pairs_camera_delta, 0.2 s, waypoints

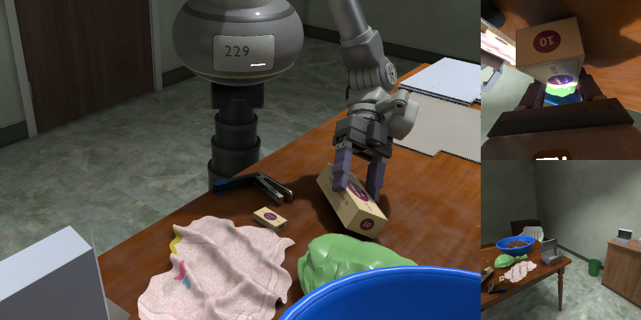R 197 52 926, -21 91 -35, 86 34 39, 59. Camera 539, 2 -88 -48

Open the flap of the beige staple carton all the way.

position x=+11 y=-2 z=+1 rotation rx=-2.6 ry=-5.7 rz=+10.2 grip=-8
